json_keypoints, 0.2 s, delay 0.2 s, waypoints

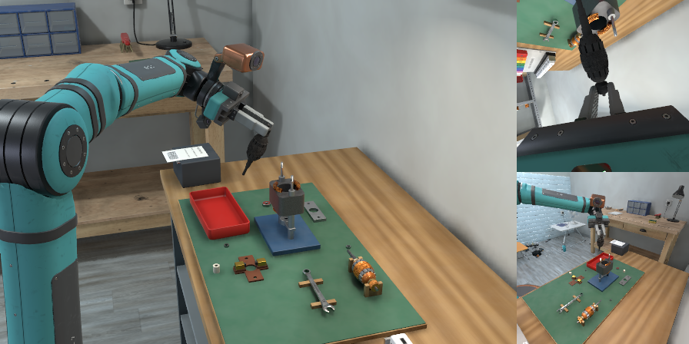R 509 451 278, 73 -52 -44, 58 81 1, 18. Camera 218 -686 728, 21 88 -43, 97 -24 -1
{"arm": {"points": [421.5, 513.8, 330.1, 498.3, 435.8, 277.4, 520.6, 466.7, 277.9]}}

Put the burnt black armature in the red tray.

{"arm": {"points": [438.7, 522.6, 312.2, 462.0, 463.1, 210.2, 479.4, 472.9, 210.4]}}
